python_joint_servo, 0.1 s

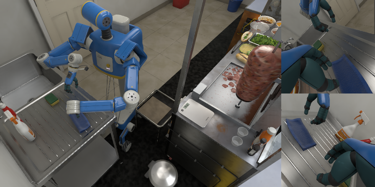R joints 59 43 -48 144 46 -115 87, 411 -65 1020, 2 -1 -100, 100 3 2, 42, tips 15 18 124, 21 75 125, 4 75 126. L joints 65 49 -49 87 110 -82 -58, 554 91 1006, 0 0 -100, 26 97 0, 39, tips 15 -20 124, 21 -73 125, 4 -74 125. Torso joints 604. Base. Camera 902 817 2026, -54 -34 -77, -53 85 -1
right.servo_j([1.031, 0.758, -0.843, 2.516, 0.808, -2.015, 1.520])
right.gripper.move(0.042)
right.move_thumb(0.015, 0.018, 0.124)
right.move_index(0.021, 0.075, 0.125)
right.move_middle(0.004, 0.075, 0.126)
left.servo_j([1.136, 0.861, -0.861, 1.524, 1.915, -1.423, -1.006])
left.gripper.move(0.039)
left.move_thumb(0.015, -0.020, 0.124)
left.move_index(0.021, -0.073, 0.125)
left.move_middle(0.004, -0.074, 0.125)
torso.move(0.604)
base.move(0.000, 0.000, 0.000)

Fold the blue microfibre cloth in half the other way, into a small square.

right.move_thumb(0.016, 0.018, 0.124)
left.servo_j([1.129, 0.848, -0.869, 1.541, 1.901, -1.404, -0.988])
left.gripper.move(0.032)
left.move_thumb(0.015, -0.027, 0.123)
left.move_index(0.021, -0.070, 0.125)
left.move_middle(0.004, -0.072, 0.125)
